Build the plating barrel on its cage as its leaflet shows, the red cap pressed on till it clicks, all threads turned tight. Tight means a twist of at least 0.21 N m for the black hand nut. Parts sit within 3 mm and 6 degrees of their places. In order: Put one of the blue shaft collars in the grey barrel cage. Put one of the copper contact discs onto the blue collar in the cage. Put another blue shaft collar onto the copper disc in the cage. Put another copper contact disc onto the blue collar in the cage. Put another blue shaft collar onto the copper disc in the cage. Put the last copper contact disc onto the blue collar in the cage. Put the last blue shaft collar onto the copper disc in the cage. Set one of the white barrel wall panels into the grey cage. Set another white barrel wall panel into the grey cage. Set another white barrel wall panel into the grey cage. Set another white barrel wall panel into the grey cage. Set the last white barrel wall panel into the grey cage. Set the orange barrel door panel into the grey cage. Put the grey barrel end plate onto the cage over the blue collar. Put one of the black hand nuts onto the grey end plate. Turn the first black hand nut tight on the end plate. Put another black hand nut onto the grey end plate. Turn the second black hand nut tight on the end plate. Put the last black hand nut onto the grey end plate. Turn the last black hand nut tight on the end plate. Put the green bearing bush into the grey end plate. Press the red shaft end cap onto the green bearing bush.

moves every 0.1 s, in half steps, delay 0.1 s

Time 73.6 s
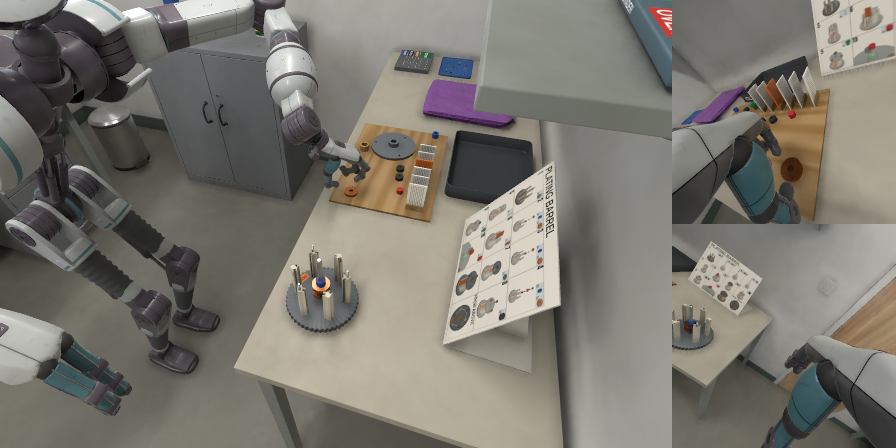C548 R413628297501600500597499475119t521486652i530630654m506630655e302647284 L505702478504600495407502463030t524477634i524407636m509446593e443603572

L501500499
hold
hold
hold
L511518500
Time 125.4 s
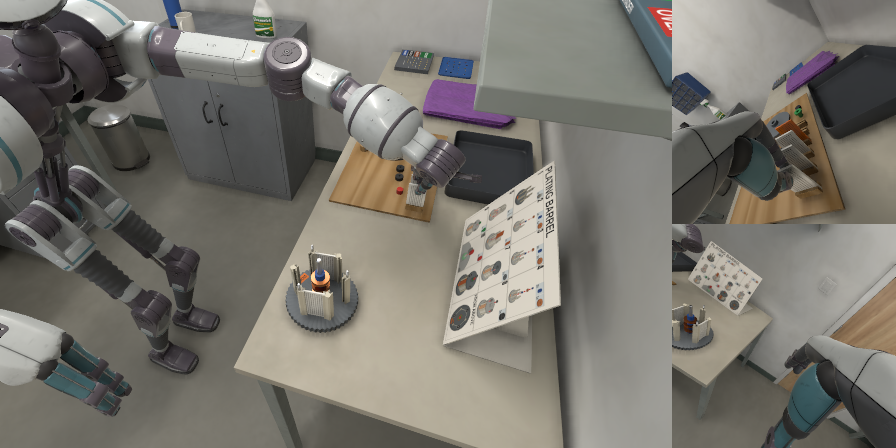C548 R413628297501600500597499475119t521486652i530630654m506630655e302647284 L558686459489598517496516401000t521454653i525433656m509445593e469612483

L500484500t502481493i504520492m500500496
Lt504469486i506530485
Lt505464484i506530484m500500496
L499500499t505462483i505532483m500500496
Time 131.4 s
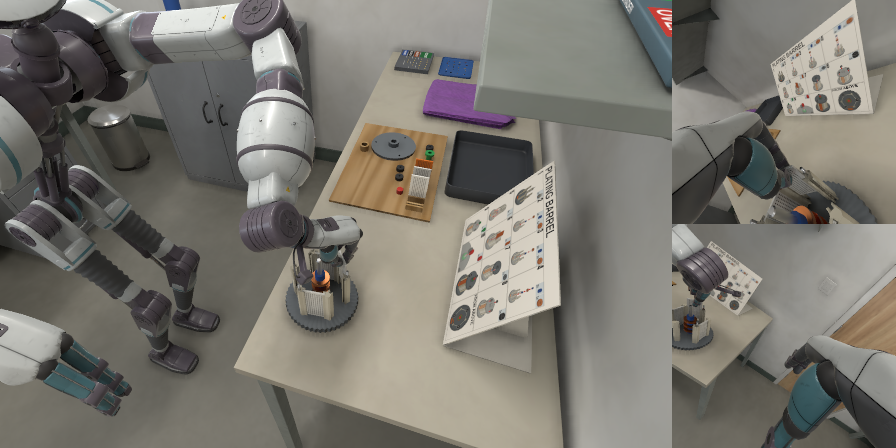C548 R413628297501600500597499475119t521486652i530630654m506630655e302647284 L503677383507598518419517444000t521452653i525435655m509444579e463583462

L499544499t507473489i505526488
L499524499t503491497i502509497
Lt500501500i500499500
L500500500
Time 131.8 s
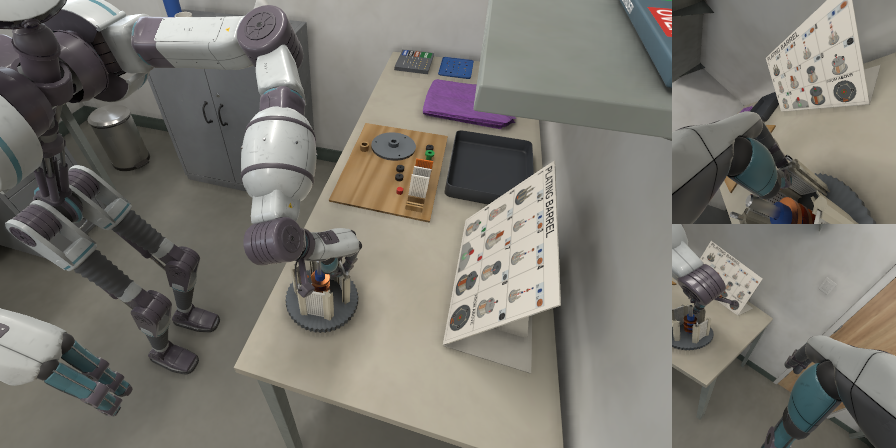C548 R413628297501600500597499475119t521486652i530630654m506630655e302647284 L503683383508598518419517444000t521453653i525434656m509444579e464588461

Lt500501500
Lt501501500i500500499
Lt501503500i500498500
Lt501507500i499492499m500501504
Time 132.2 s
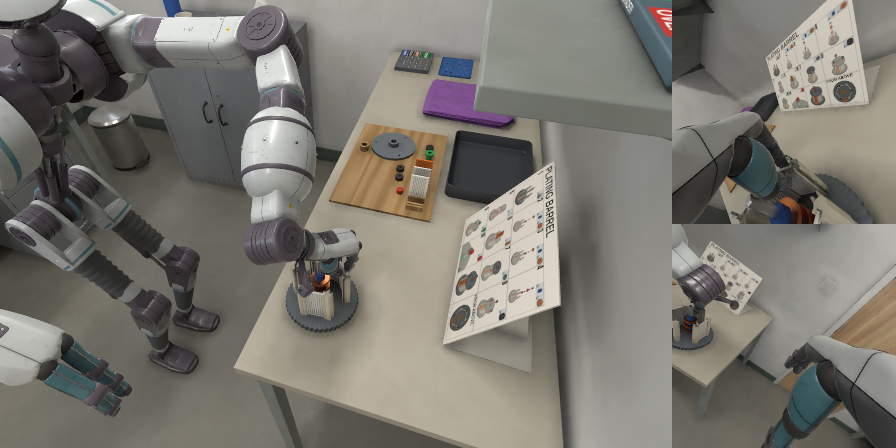C548 R413628297501600500597499475119t521486652i530630654m506630655e302647284 L503684383508598518419517444000t521455653i525432655m509444579e464588461

Lt501508500i499490499m500500507
Lt500504500i499493499
L500496500t500500501i499498500m500499505e499492499
L500476500m500500503e497478500
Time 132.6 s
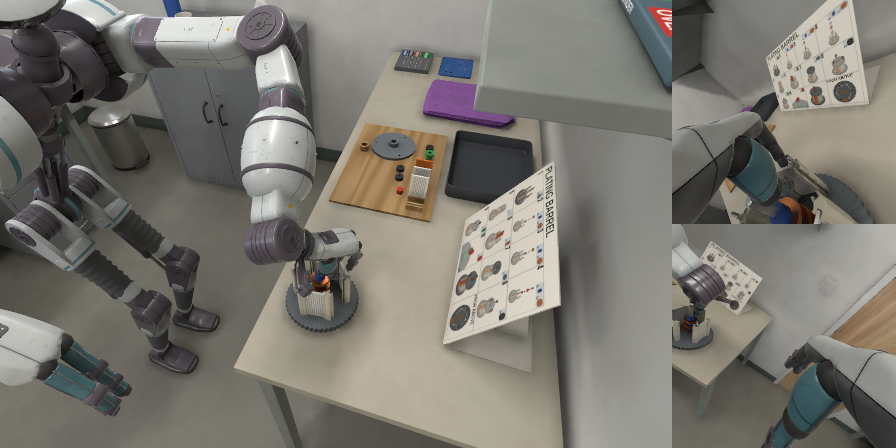C548 R413628297501600500597499475119t521486652i530630654m506630655e302647284 L503683383508598518419517444007t521461653i524424654m509444586e464587461

L501450501t500498500m500500503e499470510
L510420513500496500500m500500503e498454521
L521408530501490501500m500500503e498446535
L541436561500480503500e505466545
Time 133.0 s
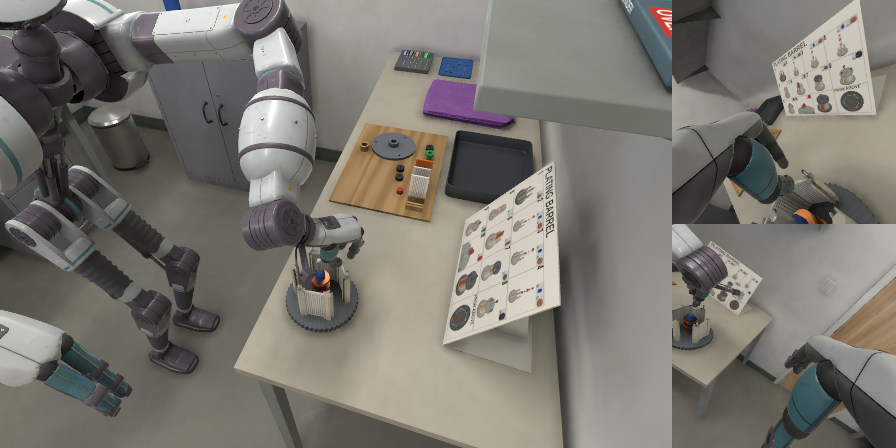C548 R413628297501600500597499475119t521486652i530630654m506630655e302647284 L505668386507598518421517442004t521459653i524425655m509444590e463578465

L562478591499470501500m500500502e512494555
L575506604500466500500m500501502e515512555
L577512606501466501500e512514552
L574516606501468501500e514524551
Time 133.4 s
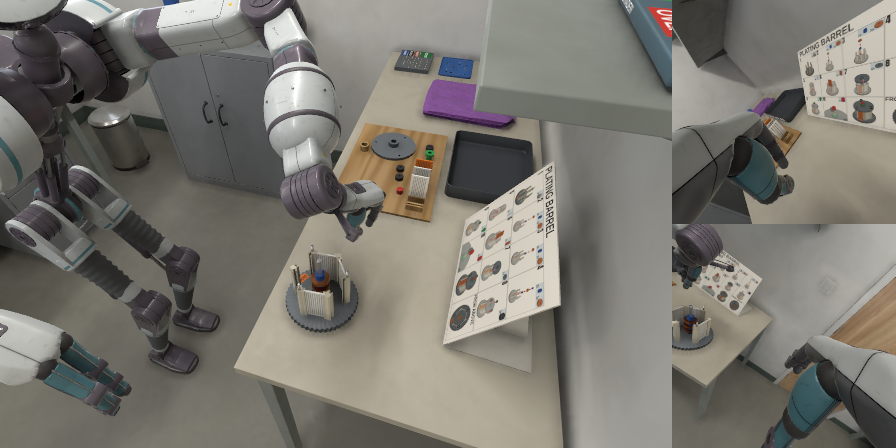C548 R413628297501600500597499475119t521486652i530630654m506630655e302647284 L519667407501598519436515425004t521459653i524425655m509445592e466579478

L573510605501468499500e511522548
L569518606503466500500e508524540
L573512605501466499500e507522535
L573516605500466500500e508528528
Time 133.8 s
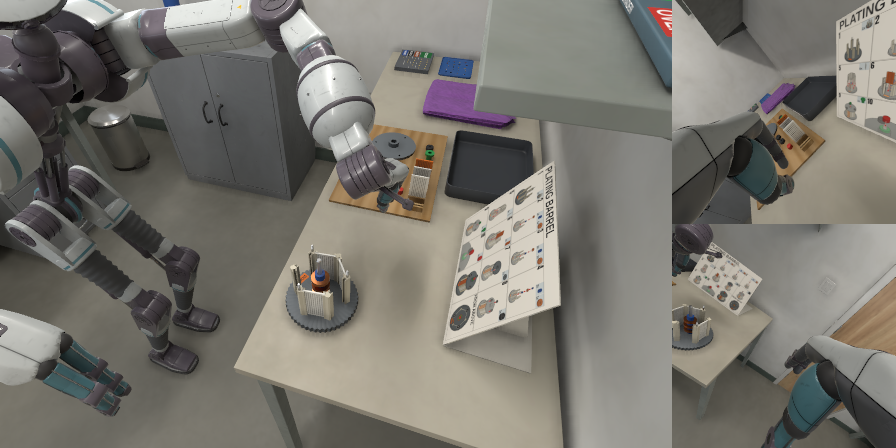C548 R413628297501600500597499475119t521486652i530630654m506630655e302647284 L534669430497598519457516411004t521459653i524425655m509445593e468583487

L573518605500466500500e507532524
L573514605501468499500e506532517
L570516605501468499500e504534510
L569514604501468499500e504538499
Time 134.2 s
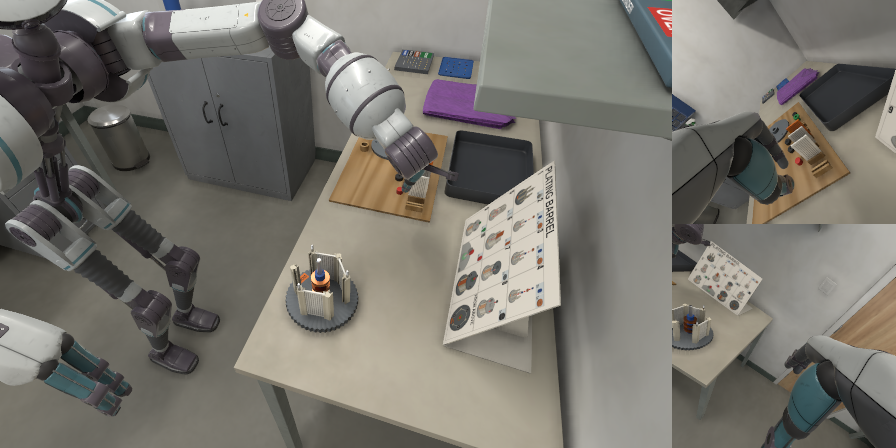C548 R413628297501600500597499475119t521486652i530630654m506630655e302647284 L550672453491598517481515403004t521459653i524425655m509445593e469590491

L565516594501472499500
L545524565501480499500
L524530535501490499500
L510520513
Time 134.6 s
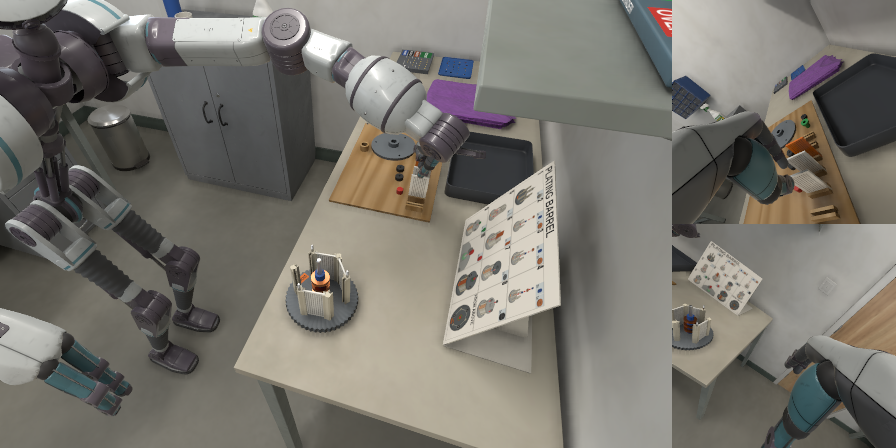C548 R413628297501600500597499475119t521486652i530630654m506630655e302647284 L560677468488598515497515401004t521459653i524425655m509445593e470600489

L501506501503500497500
hold
hold
L501500499500500500500
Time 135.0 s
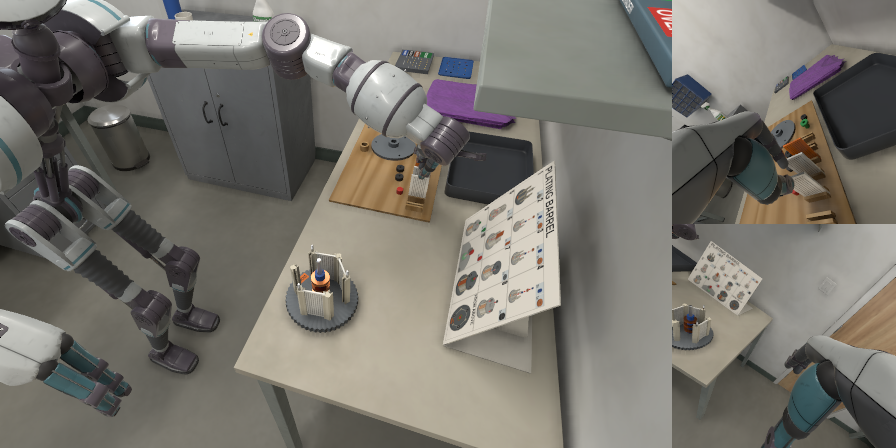C548 R413628297501600500597499475119t521486652i530630654m506630655e302647284 L560678468489598516497516401004t521459653i524425655m509445593e470600488

hold
hold
hold
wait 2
L500516503
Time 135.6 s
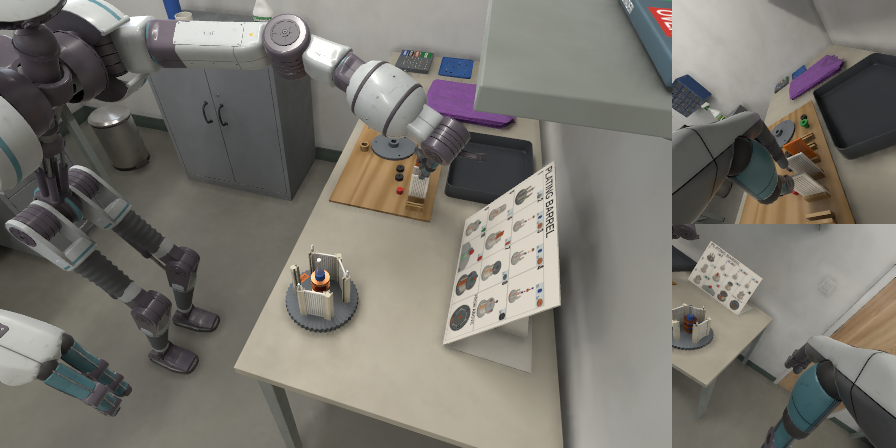C548 R413628297501600500597499475119t521486652i530630654m506630655e302647284 L560678468489598516497516401004t521459653i524425655m509445593e470601488

L500534503
L499538501
L500530500t500499500
L500518500t500496500i500503500
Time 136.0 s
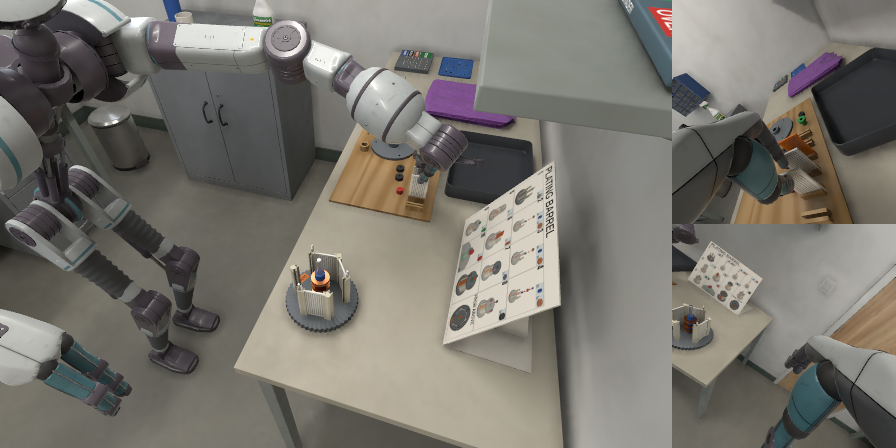C548 R413628297501600500597499475119t521486652i530630654m506630655e302647284 L560684468489598516497516401004t521459653i524425655m509445593e469605487

L500510500
Lt500496500i500504500
L500502500t500496500i501504500
Lt500496500
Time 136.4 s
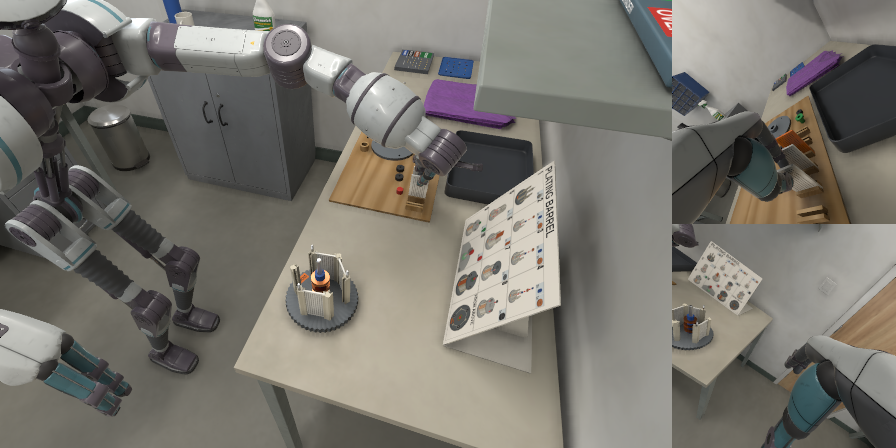C548 R413628297501600500597499475119t521486652i530630654m506630655e302647284 L560686468489598516497516401000t522455653i524428655m509445593e469606487

L500500500t500496500i501504500
L500490500t500496500i500504500
L500484500t500495498i500506498
L500488500t502482493i503518493m500500497
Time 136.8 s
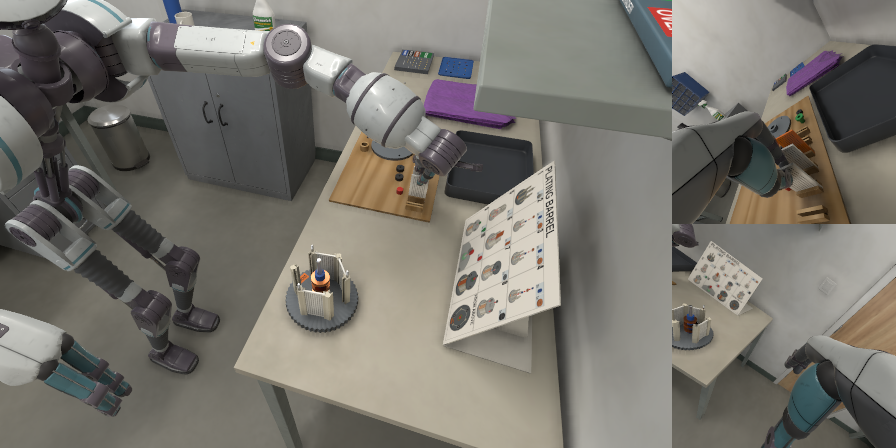C548 R413628297501600500597499475119t521486652i530630654m506630655e302647284 L560685468489598516497516401000t521452654i525431655m509445593e470605487

L500496500t504470486i506528486m500501496
Lt504468485i506530485
Lt504468485i506531484m500500496
Lm500500496
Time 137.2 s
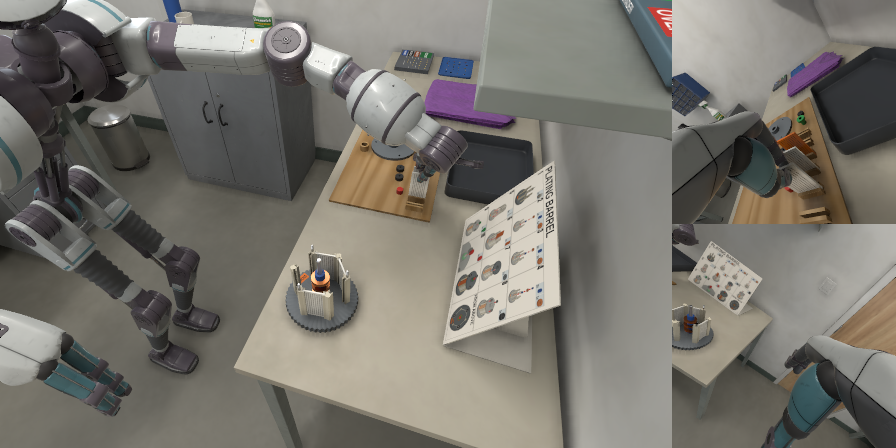C548 R413628297501600500597499475119t521486652i530630654m506630655e302647284 L560684468489598516497516401000t521450652i525433654m509446589e470605487

L500492500m500500496
L500486500m500500496e499484501
L500478500
L499470499t505469485m500500496
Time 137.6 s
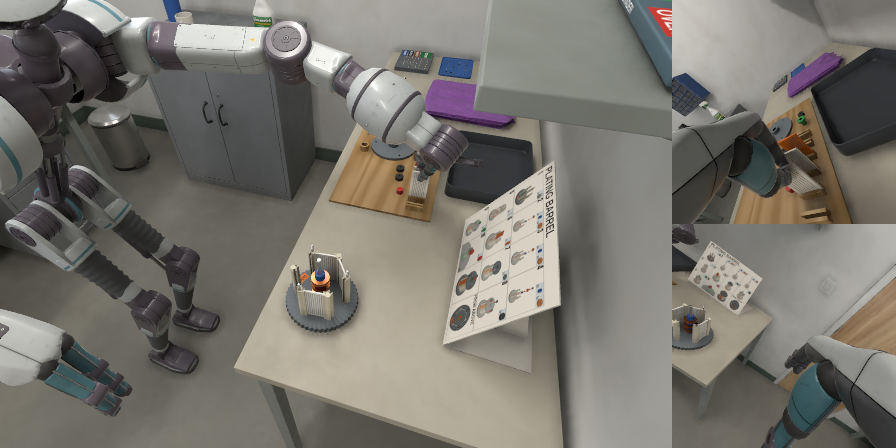C548 R413628297501600500597499475119t521486652i530630654m506630655e302647284 L560682468489598516497516401000t521450652i525433654m509446584e470602487

L497458494499502501500
L492452486499508501500m500499497
L473448456501526501500
L451452425503544503500e494428534
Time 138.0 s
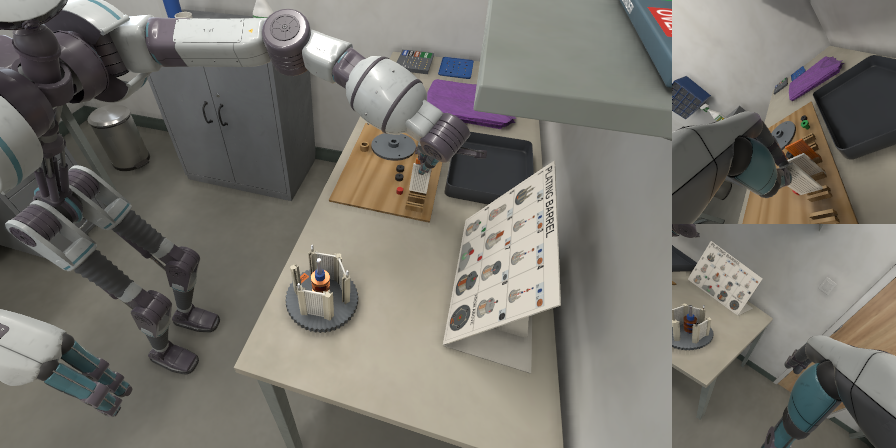C548 R413628297501600500597499475119t521486652i530630654m506630655e302647284 L559673466489598516492516402000t521449652i525433654m509445580e469594492

L438458404501554504500e491426525
L433464398501558504500e490434518
L433468395501560504500e490440507
L433470395501560504500e490446496
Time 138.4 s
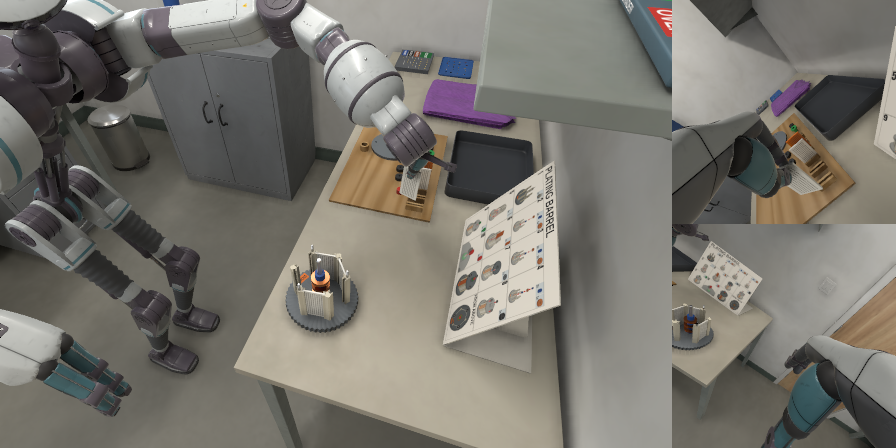C548 R413628297501600500597499475119t521486652i530630654m506630655e302647284 L546664445496597522453517414000t521449652i525433654m509445579e468579495

L433470395501558504500e489452494
L434468396501558504500e489456491
L434470396503560503500e489460489
L433470395503560503500e487460487
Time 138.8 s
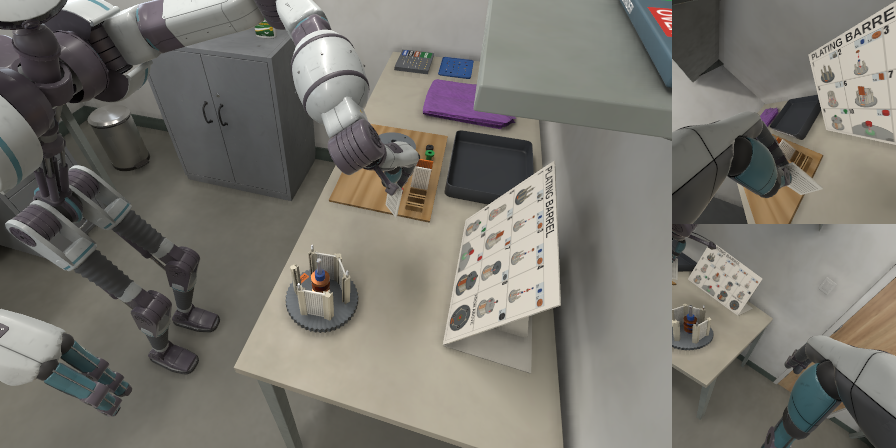C548 R413628297501600500597499475119t521486652i530630654m506630655e302647284 L531658423504597525420518443000t521449652i525433654m509445579e465569493

L433468395503560503500e487462484
L433470395501560501500e489468486
L434470396501560501500e489470486
L434468396503560500500e489472486
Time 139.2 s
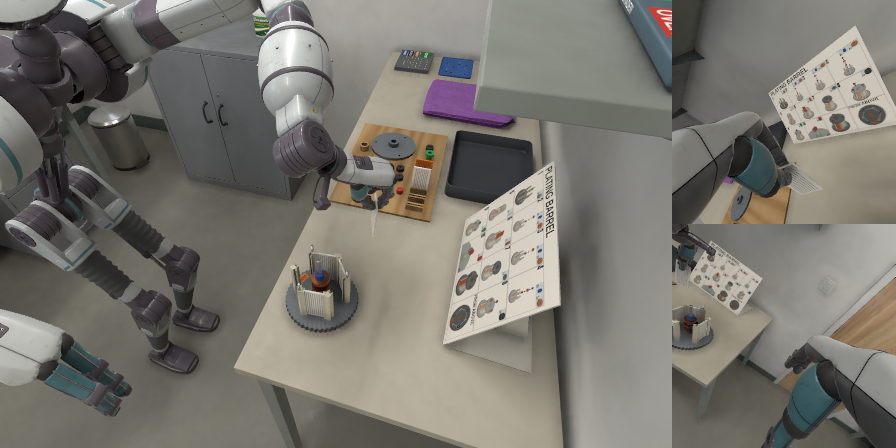C548 R413628297501600500597499475119t521486652i530630654m506630655e302647284 L517651400515596524403519484000t521449652i525433654m509445579e462561489

L433470398501560499500e489474483
L434472399500560500500e492482486
L438484404500558500500e496494484
L445504416501552499500e500504483
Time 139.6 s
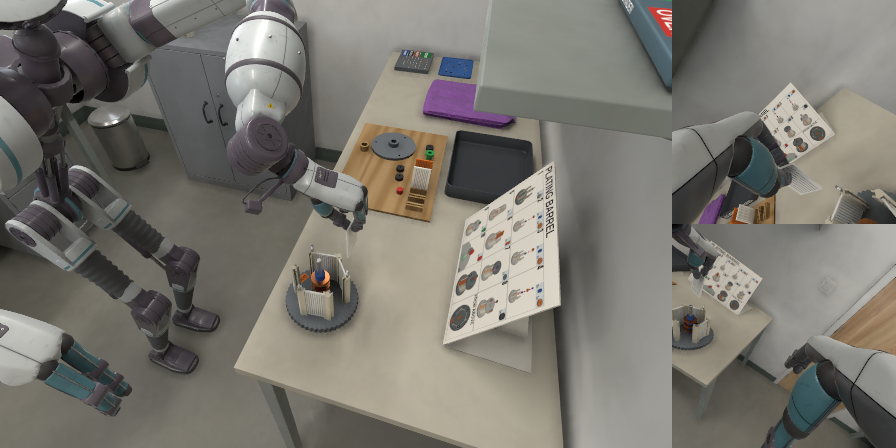C548 R413628297501600500597499475119t521486652i530630654m506630655e302647284 L503645378525595518406520528000t521449652i525433654m509445579e460557484

L465522445500534500500t506469486m500499499e503512483
L486536474499516501500
L499530493
hold
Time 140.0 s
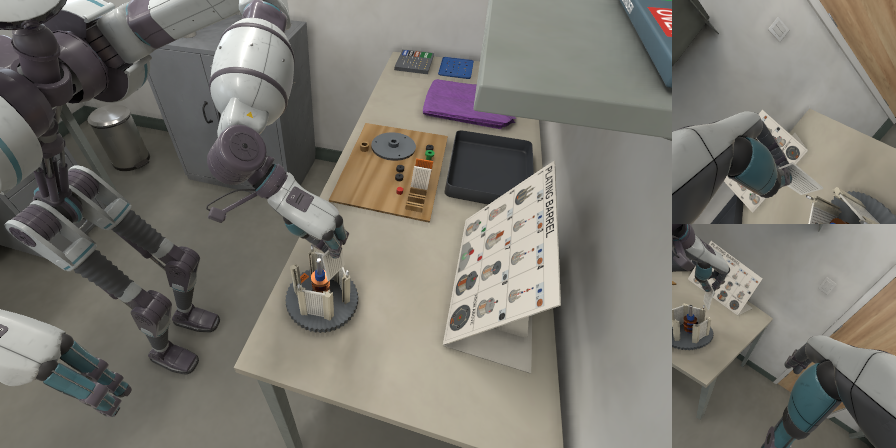C548 R413628297501600500597499475119t521486652i530630654m506630655e302647284 L497650368529595513414519548000t522450652i525433654m509444579e461560482

L501498499497500500500
hold
hold
hold
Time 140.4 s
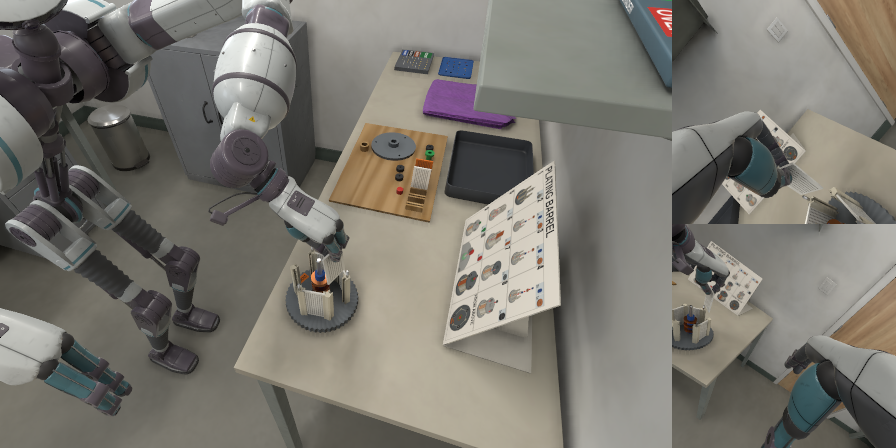C548 R413628297501600500597499475119t521486652i530630654m506630655e302647284 L497650368529595512414520548000t522450652i525433654m509444578e461560482

hold
hold
hold
L500518503500498497500
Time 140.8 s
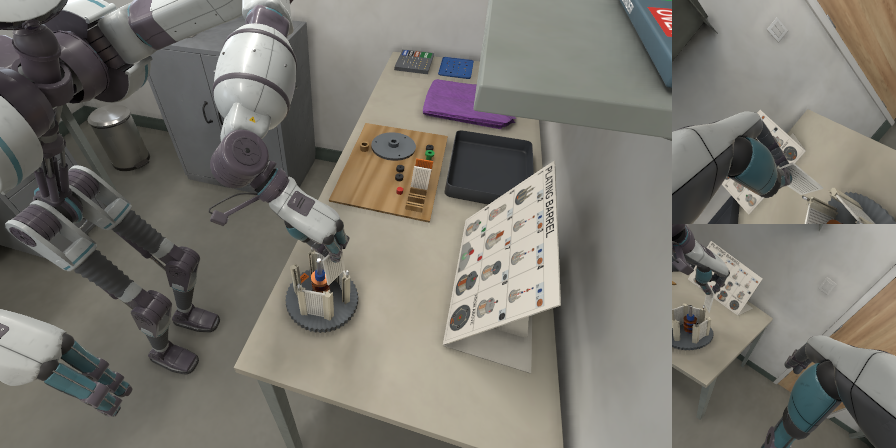C548 R413628297501600500597499475119t521486652i530630654m506630655e302647284 L497650368529595512414520548000t522450652i525433654m509444578e461560482

L500534503500498494500
L500536503
L501526501e510528501
L501518501e511534503
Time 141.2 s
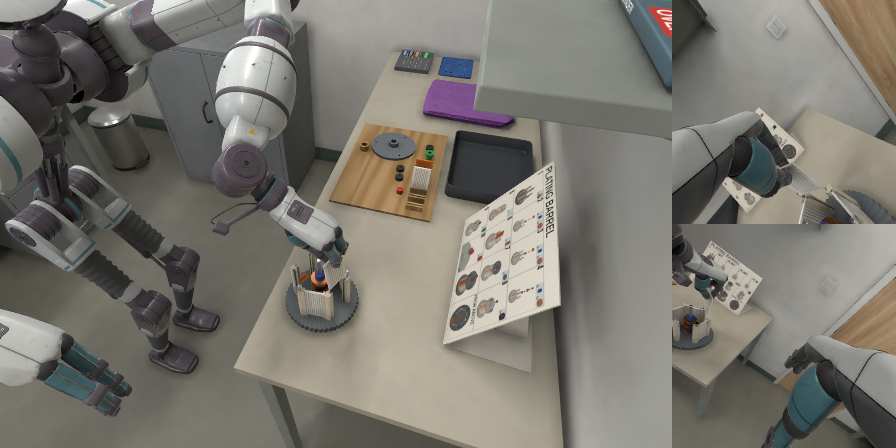C548 R413628297501600500597499475119t521486652i530630654m506630655e302647284 L497656369531594512414522547000t522450652i525433654m509444578e463565481

L500514500e510530504
L497508497e506520500
L496506496
L496506496
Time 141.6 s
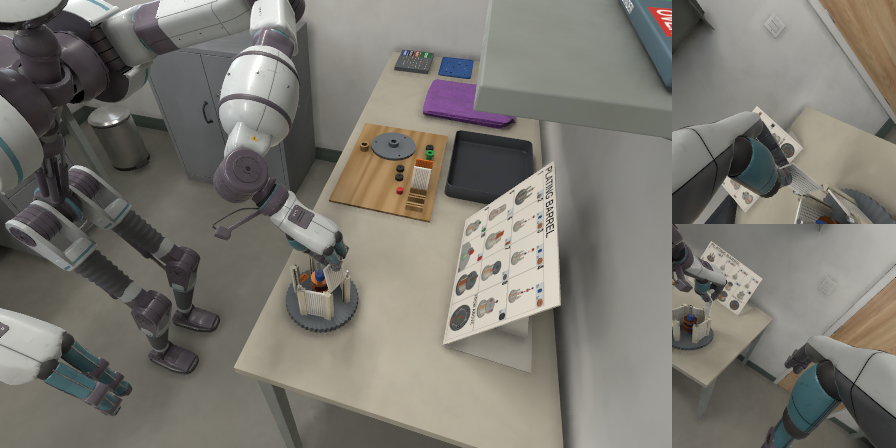C548 R413628297501600500597499475119t521486652i530630654m506630655e302647284 L497659368531594512414522547000t522450652i525433654m509444578e464570482

L499504499
L503510503496500504500
L507514507493500507500
L511520514490498510500
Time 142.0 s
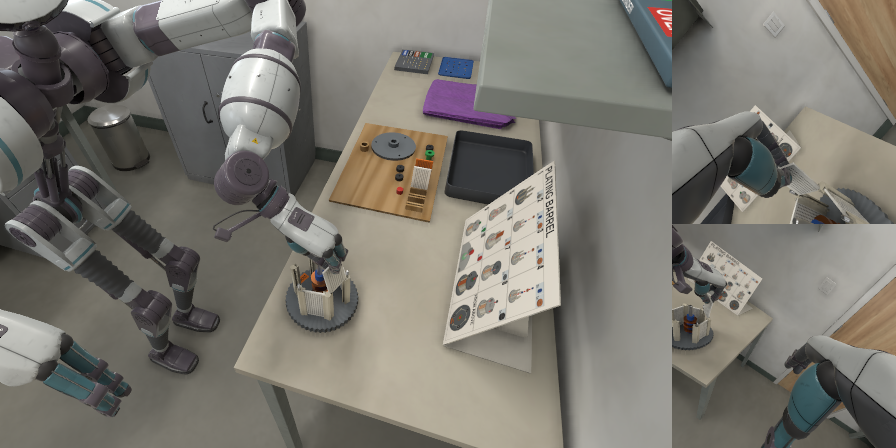C548 R413628297501600500597499475119t521486652i530630654m506630655e302647284 L497661368529595510414521546000t521450652i525433654m509444578e465572483

L513526516487500510500
L510528513489500508500
L507524507493500507500e506520520
L503514503496500504500e506506509
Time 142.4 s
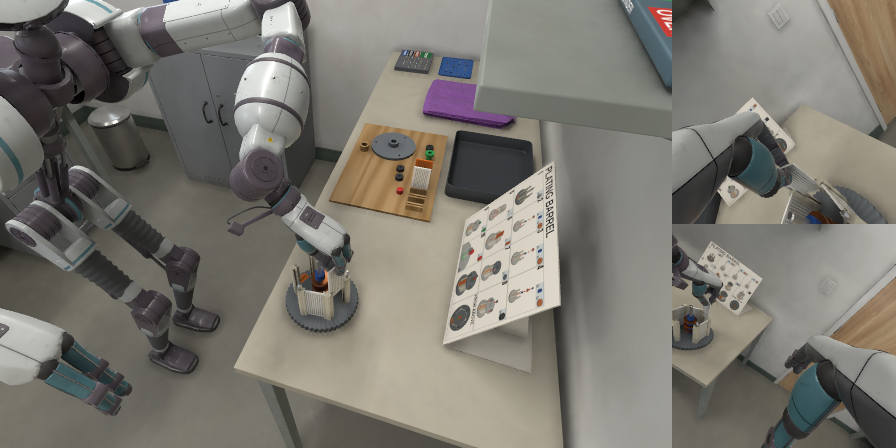C548 R413628297501600500597499475119t521486652i530630654m506630655e302647284 L499666371523597503412519544000t522450652i525433654m509444578e467578490

hold
hold
Lt507469486
hold
hold
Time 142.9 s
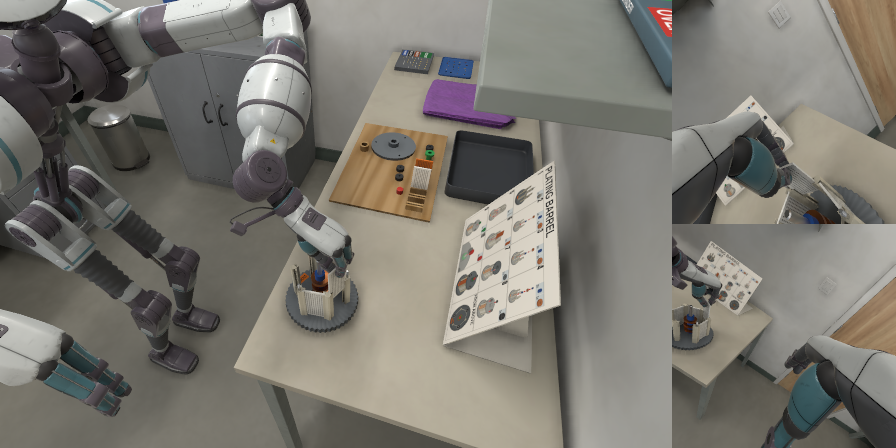C548 R413628297501600500597499475119t521486652i530630654m506630655e302647284 L499667371522598502412519544000t522450652i525433654m509444578e467578490

L500522500
L500544500
L500560500e506534489
L500560500e504532487
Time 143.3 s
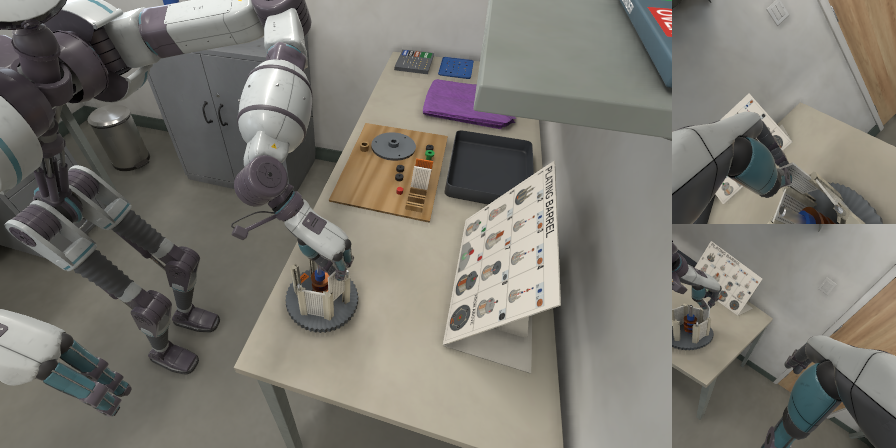C548 R413628297501600500597499475119t521486652i530630654m506630655e302647284 L499673371522598502412519544000t522450652i525433654m509444578e468582489

L500556500e504532490
L499544499t505476490i504524489e503528489
L497528500t502492497i501508497
Lt500501500i501500500
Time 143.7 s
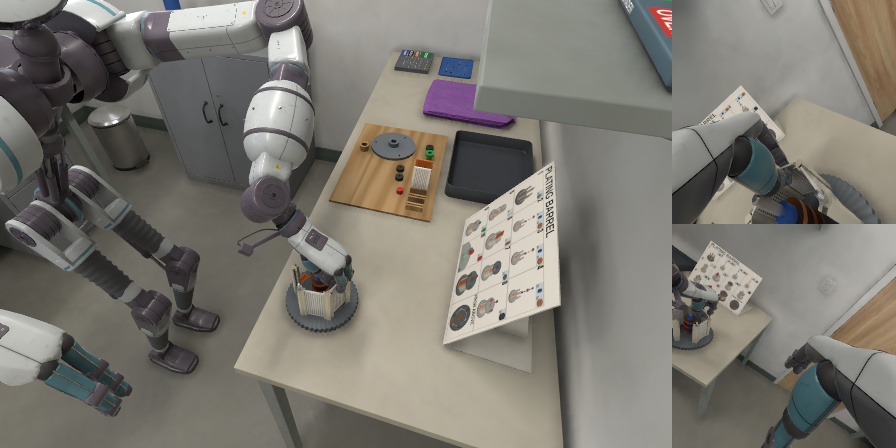C548 R413628297501600500597499475119t521486652i530630654m506630655e302647284 L499684371522598502412519544000t522450652i525433654m509444578e469588487

Li501500500
Li500500499
Lt501501500i500500499
Lt501503500i500498500
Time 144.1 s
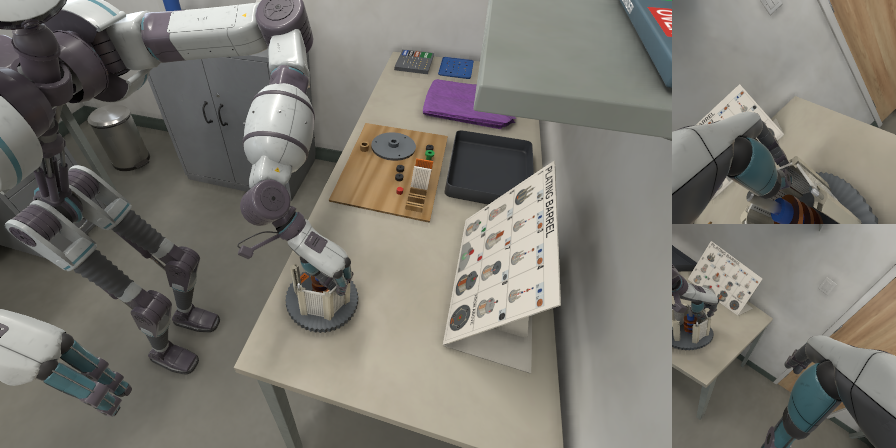C548 R413628297501600500597499475119t521486652i530630654m506630655e302647284 L499684371522598502412519544000t521452653i525430655m509444578e469588487

Lt501507500i499495500m500501504
Lt500507500i498494500m500502509
Lm500502509
L500494500i499499501m500502506
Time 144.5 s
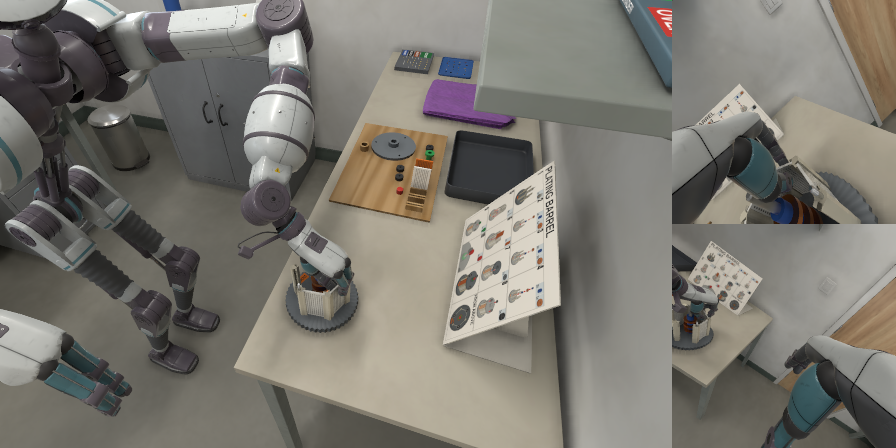C548 R413628297501600500597499475119t521486652i530630654m506630655e302647284 L499684371522598502412519544002t522458653i524425654m509446585e469588487

L500472500t500500501m500501504
L503446503i500501500m500500503e496464510
L510418516499492501500m500500503e493448518
L521404535499480501500m500499502e491444528
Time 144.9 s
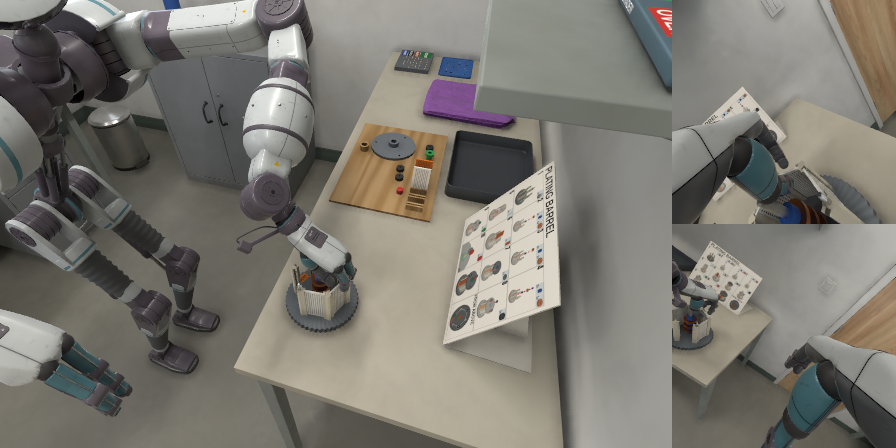C548 R413628297501600500597499475119t521486652i530630654m506630655e302647284 L500676372522597502412519544003t522459653i524425655m509447590e468582490

L544434569497462503500m500499502e494464537
L562480599499446504500e500490540
L573506613496438504500e501506538
L574512615497436503500e503516537
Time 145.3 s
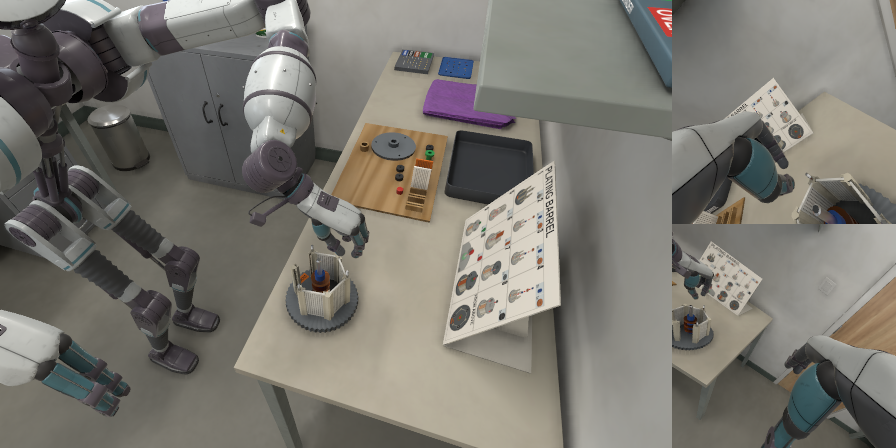C548 R413628297501600500597499475119t521486652i530630654m506630655e302647284 L509665388519598506403518514003t522459654i524425655m509446592e467578499

L573512616497436503500e503520534
L570514616496436501500e501516530
L570512616497436500500e501518527
L569516618497436500500e503524523
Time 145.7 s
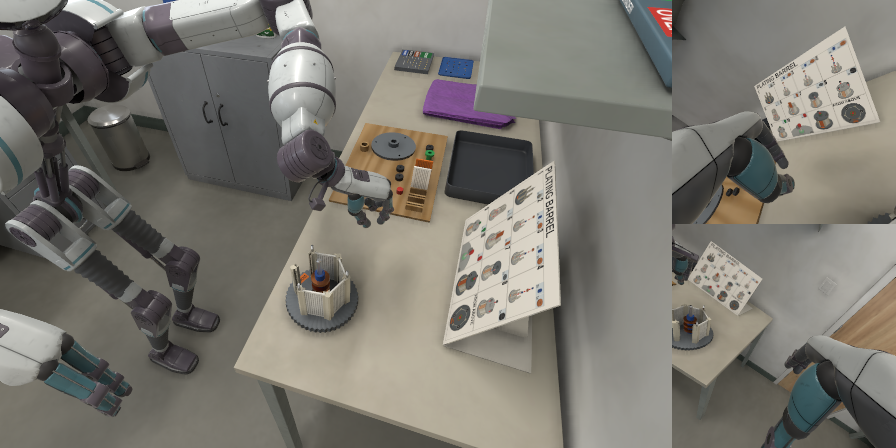C548 R413628297501600500597499475119t521486652i530630654m506630655e302647284 L525667413513599508407515468003t522459654i524425655m509446592e467581507

L570518616497436500500e503526520
L573512616497436497500e501526521
L572514618497436497500e503530514
L570516619497436497500e503528508
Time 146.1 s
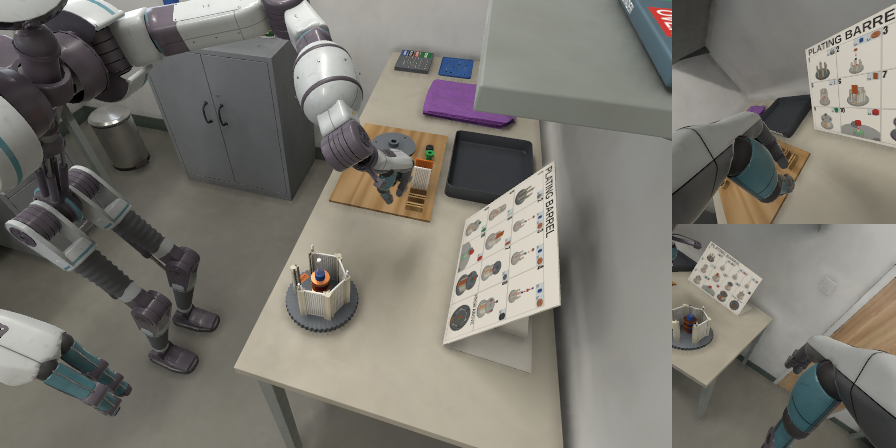C548 R413628297501600500597499475119t521486652i530630654m506630655e302647284 L539670438509599510432513428003t522459654i524425655m509446592e468587512

L570512619499436496500e503528503
L569516618499436496500e506536494
L567516613499438496500e504538490
L563518606500442494500e504536479
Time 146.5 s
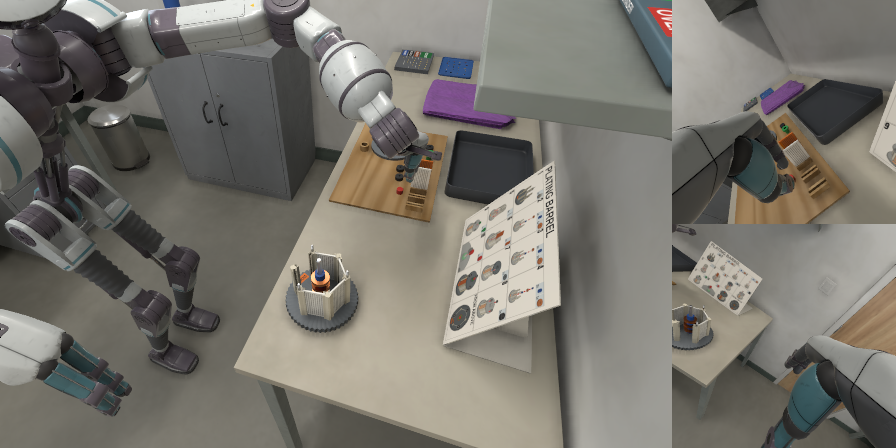C548 R413628297501600500597499475119t521486652i530630654m506630655e302647284 L554672463506599510472511405003t522459654i524425655m509446592e468594512

L546524578501458496500
L525532545501476496500
L510524518
L503508506501498499500
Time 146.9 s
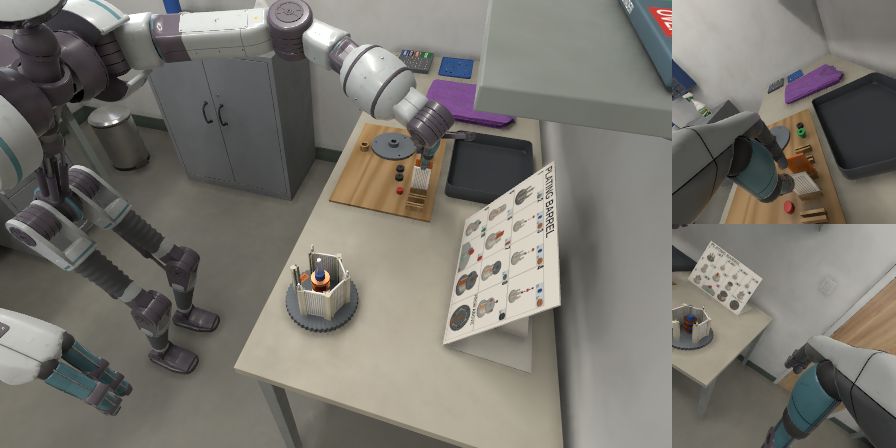C548 R413628297501600500597499475119t521486652i530630654m506630655e302647284 L562678477505599511499511401003t522459654i524425655m509446592e469600509

hold
hold
hold
hold
